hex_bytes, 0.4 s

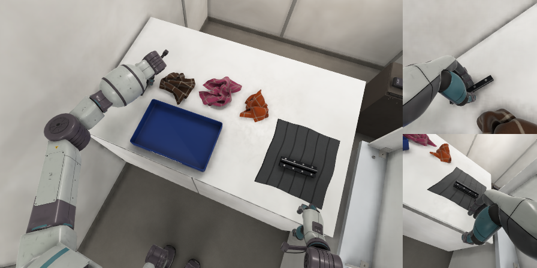R 339 953 -5, 0 100 1, 45 -1 89, 56, tips 21 20 154, 30 96 155, 6 97 154. L -334 1020 702, 1 100 -1, 92 -1 -39, 20, tips 21 -36 154, 30 -77 155, 6 -76 155. Base. Camera 1847, -4 93 36, 100 4 0

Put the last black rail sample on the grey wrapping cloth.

80080080080080080086D800800800800800800800800800800800800800800800FF48007C97FA80084B8018008537F6800800800
